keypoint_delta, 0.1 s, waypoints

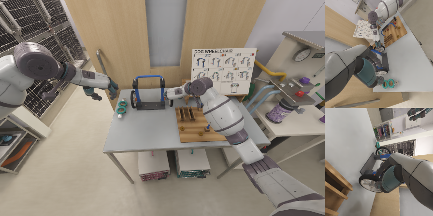R 63 534 600, -7 75 66, -100 -3 -8, 12, tips 21 42 153, 33 74 154, 8 74 154. L -267 373 425, -12 94 32, -93 1 -38, 34, tips 21 -31 153, 34 -85 155, 9 -85 155. Head -3 47. Camera 1536, 0 73 68, 100 0 0

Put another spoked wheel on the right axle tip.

R492500499488499500511500502t501526491i499488496m499486493 L500501500496499500504499503t500501500i500499500m500500500 E503498
